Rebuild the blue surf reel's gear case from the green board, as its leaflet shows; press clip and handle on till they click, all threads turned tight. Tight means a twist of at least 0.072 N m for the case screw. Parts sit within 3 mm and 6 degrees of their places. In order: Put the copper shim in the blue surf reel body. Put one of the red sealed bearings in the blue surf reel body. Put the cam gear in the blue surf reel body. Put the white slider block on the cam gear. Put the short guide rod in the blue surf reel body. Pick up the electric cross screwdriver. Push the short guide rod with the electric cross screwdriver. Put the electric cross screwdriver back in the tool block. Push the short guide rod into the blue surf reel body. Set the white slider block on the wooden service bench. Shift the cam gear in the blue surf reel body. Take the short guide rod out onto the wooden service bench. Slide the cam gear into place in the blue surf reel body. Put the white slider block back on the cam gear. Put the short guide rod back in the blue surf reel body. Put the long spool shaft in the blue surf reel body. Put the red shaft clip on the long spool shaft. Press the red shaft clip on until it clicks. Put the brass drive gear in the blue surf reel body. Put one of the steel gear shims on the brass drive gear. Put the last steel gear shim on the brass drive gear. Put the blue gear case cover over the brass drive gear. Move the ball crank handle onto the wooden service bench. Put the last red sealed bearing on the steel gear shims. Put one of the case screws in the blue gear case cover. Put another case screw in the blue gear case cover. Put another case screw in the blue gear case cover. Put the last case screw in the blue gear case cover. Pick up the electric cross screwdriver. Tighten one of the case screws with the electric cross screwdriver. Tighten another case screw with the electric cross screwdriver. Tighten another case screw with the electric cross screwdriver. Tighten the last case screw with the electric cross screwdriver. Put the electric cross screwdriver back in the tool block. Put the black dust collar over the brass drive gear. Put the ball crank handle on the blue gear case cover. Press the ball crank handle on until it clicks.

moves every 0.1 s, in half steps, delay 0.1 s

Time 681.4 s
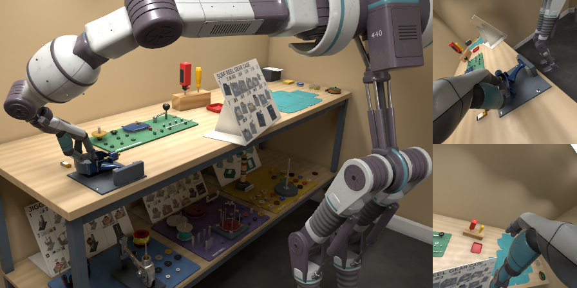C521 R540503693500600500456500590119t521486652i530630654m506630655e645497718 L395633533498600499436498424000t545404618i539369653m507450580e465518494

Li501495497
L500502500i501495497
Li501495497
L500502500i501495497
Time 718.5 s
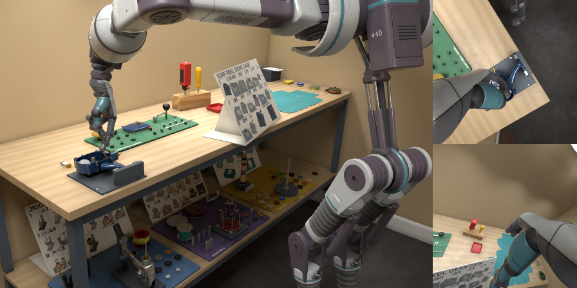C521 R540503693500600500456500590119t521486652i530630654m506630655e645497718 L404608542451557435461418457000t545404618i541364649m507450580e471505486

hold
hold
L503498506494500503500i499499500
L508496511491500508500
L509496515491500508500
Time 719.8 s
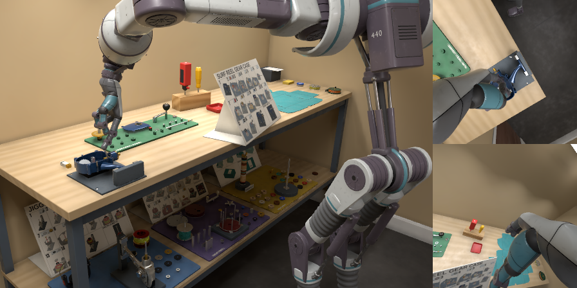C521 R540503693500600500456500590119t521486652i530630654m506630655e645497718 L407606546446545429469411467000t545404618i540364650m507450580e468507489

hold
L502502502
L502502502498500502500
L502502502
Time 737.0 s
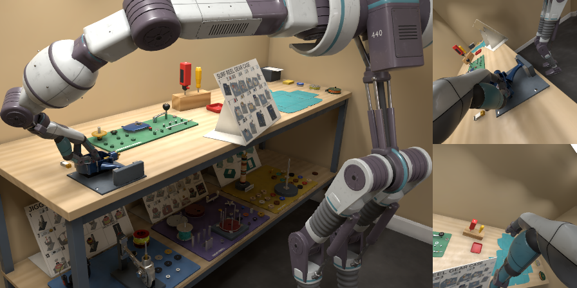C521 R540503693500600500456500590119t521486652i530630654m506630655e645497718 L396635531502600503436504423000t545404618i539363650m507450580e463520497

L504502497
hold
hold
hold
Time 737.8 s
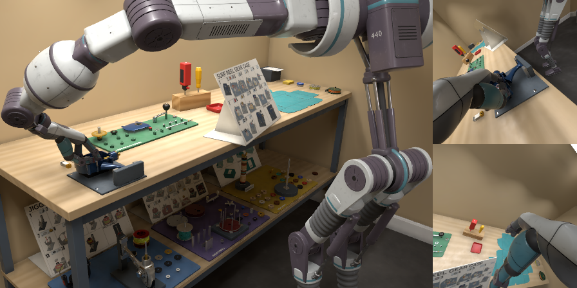C521 R540503693500600500456500590119t521486652i530630654m506630655e645497718 L396636531502600503436504423000t545404618i540363650m507450580e464520496

L500494500496500501500
L498490502496500503500
L498486500496500503500i500499500
L496486499496500503500i499499500
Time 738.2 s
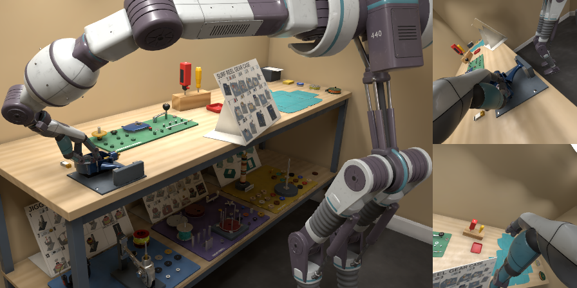C521 R540503693500600500456500590119t521486652i530630654m506630655e645497718 L396634531501600501436501423000t545404618i541365650m507450580e464519494

L494486499494500503500
L492486500494500503500
L490486500494500503500
L489488498494500503500
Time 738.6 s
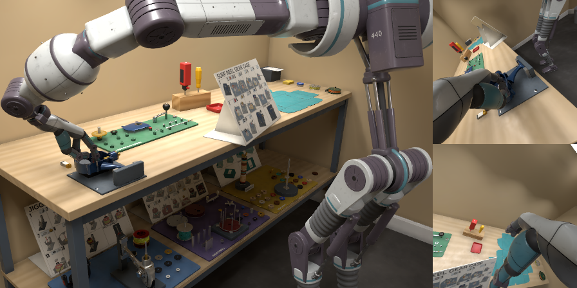C521 R540503693500600500456500590119t521486652i530630654m506630655e645497718 L394631530499600497436497423000t545404618i540364650m507450580e465518493

L490490500
L492492500496500501500
L494496499
L496498499
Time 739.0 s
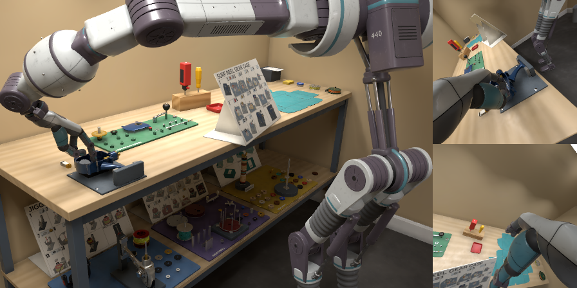C521 R540503693500600500456500590119t521486652i530630654m506630655e645497718 L392629530497600494436494424000t545404618i540364650m507450580e465518493

L496498501
hold
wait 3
L502502500
L504504501
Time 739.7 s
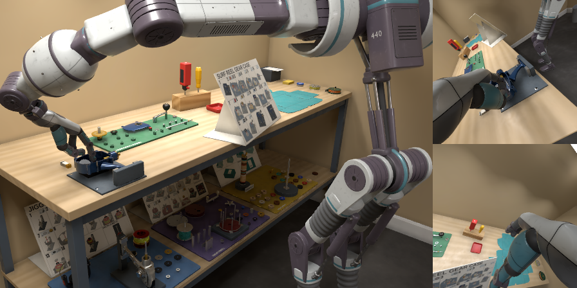C521 R540503693500600500456500590119t521486652i530630654m506630655e645497718 L392628530497600494436493424000t545404618i540364650m507450580e465518493

L505506503502500500500
L505508505504500499500
L505512505506500497500
L505514505507500497500
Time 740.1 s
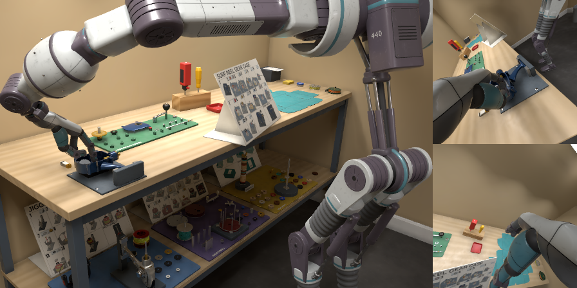C521 R540503693500600500456500590119t521486652i530630654m506630655e645497718 L393630531498600495436495423000t545404618i540364650m507450580e465518494

L503516504507500497500
L500516502506500497500
L500516500506500497500
L500512500506500497500
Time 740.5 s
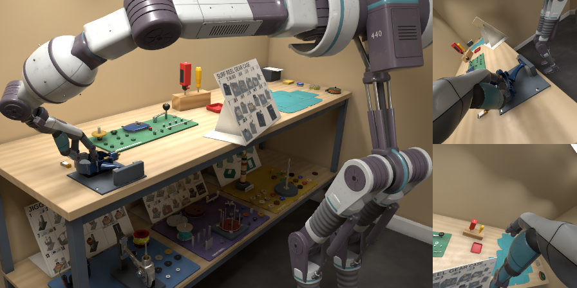C521 R540503693500600500456500590119t521486652i530630654m506630655e645497718 L393633532500600500436500423000t545404618i540364650m507450580e464520496

L502508500
L500506500
L500504500
hold
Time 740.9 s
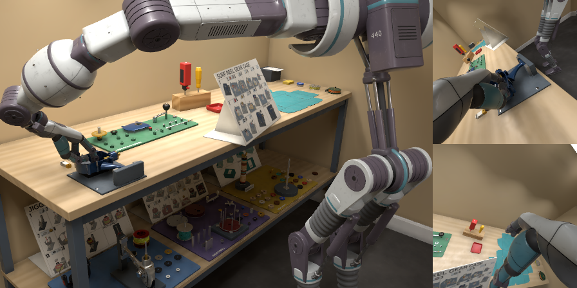C521 R540503693500600500456500590119t521486652i530630654m506630655e645497718 L394635532502600502436503423000t545404618i540364650m507450580e462521498

L500502500
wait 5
L500502500
hold
hold
hold
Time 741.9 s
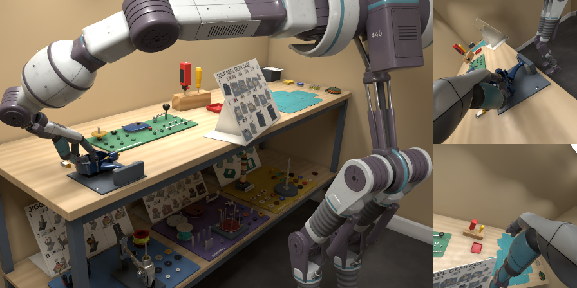C521 R540503693500600500456500590119t521486652i530630654m506630655e645497718 L394636532502600502436503423000t545404618i540364650m507450580e462521499

hold
L500502500500500500500
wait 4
Li501500500
L502502498
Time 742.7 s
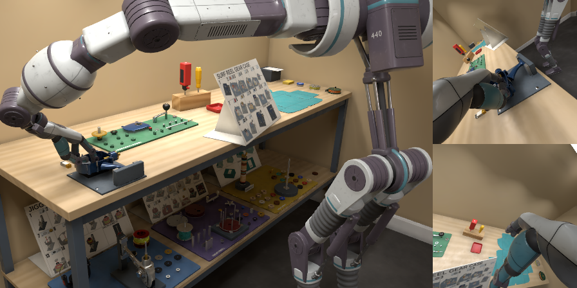C521 R540503693500600500456500590119t521486652i530630654m506630655e645497718 L394636532502600503436503423000t545404618i540364650m507450580e462521499

L504500497
L504500497
L504500497
L504500497
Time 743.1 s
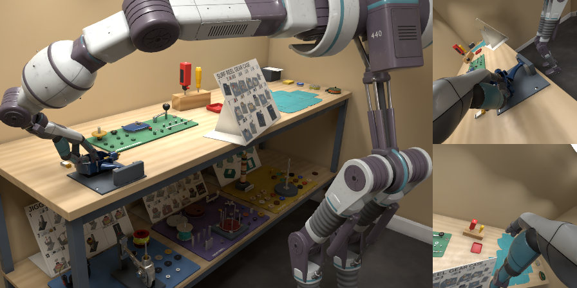C521 R540503693500600500456500590119t521486652i530630654m506630655e645497718 L394636531502600502436503423000t545404618i541364649m507450580e462521498

L503500495
L504500497i499500501
L504500497
L504500497
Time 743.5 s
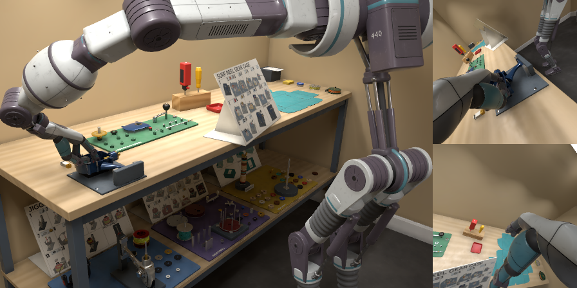C521 R540503693500600500456500590119t521486652i530630654m506630655e645497718 L395636531502600502436503423000t545404618i541363650m507450580e463520497

hold
L502500498i500501500
Li500502500
hold
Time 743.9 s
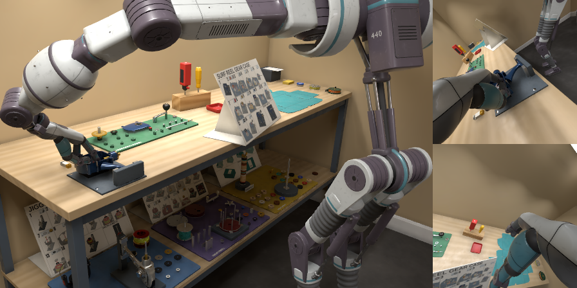C521 R540503693500600500456500590119t521486652i530630654m506630655e645497718 L395636530502600502436503423000t545404618i540363650m507450580e463520497

Li501499499
Li501499499
hold
hold
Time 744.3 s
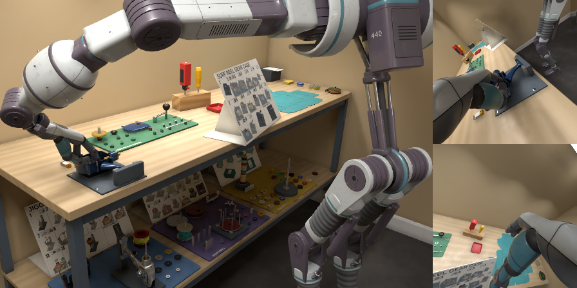C521 R540503693500600500456500590119t521486652i530630654m506630655e645497718 L395636530502600502436503423000t545404618i540364649m507450580e463520496

hold
L500498500
L500494500
L500494500
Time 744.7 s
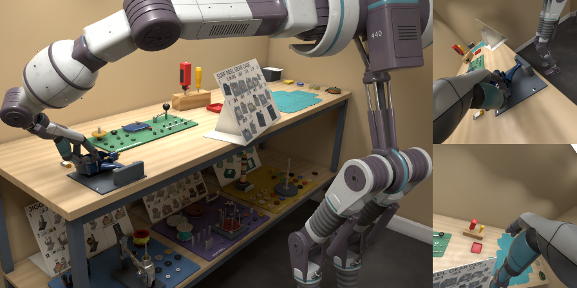C521 R540503693500600500456500590119t521486652i530630654m506630655e645497718 L395635530502600502436503423000t545404618i540364649m507450580e463520496

L500494500
L500494500
L498492500498500500500
L498490500494500503500
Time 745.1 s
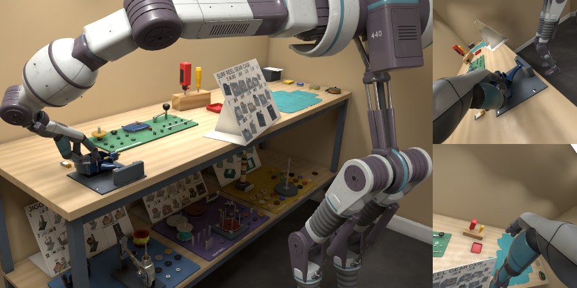C521 R540503693500600500456500590119t521486652i530630654m506630655e645497718 L395634530502600502436503423000t545404618i540364649m507450580e464519496

L498488500494500503500
L496486501494500503500
L492486500494500503500
L490488500494500503500e506502491
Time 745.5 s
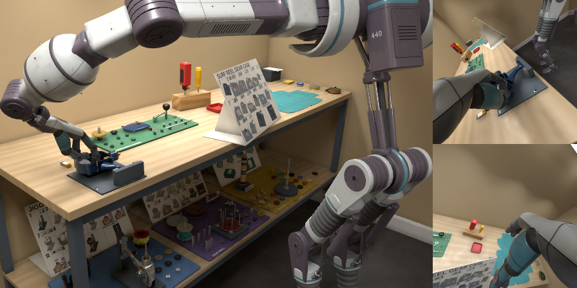C521 R540503693500600500456500590119t521486652i530630654m506630655e645497718 L394631530499600497436498423000t545404618i540364649m507450580e465518493

L490492500494500503500
L490492502494500503500
L494496499
L496498501498500502500
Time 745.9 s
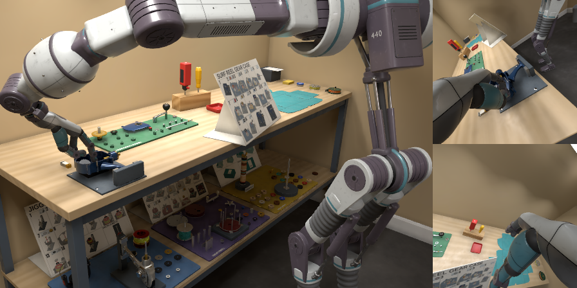C521 R540503693500600500456500590119t521486652i530630654m506630655e645497718 L392629530497600494436494424000t545404618i540364649m507450580e466518493

L498498500
hold
hold
hold
hold
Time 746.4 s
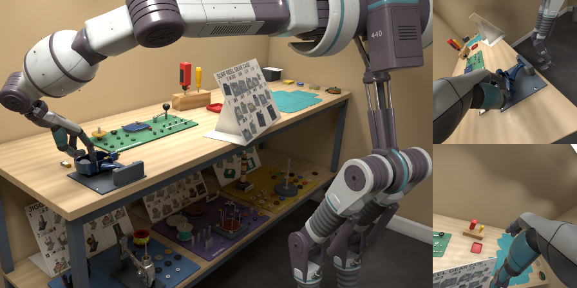C521 R540503693500600500456500590119t521486652i530630654m506630655e645497718 L392629530496600494436493424000t545404618i540364649m507450580e466518492

L502502502
L507502503502500498500
L511504502
L513506502504500497500
L513508502506500497500
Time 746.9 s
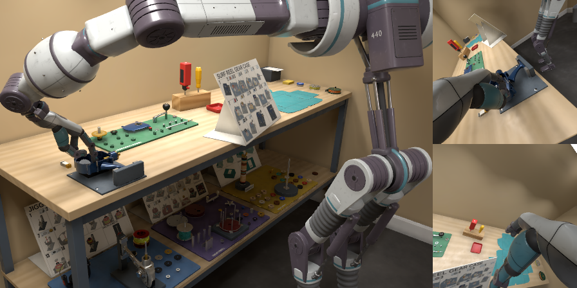C521 R540503693500600500456500590119t521486652i530630654m506630655e645497718 L393629530497600494436494424000t545404618i540364649m507450580e466518492

L513510502506500497500
L508514500507500497500
L506516499507500497500
L502516500506500497500
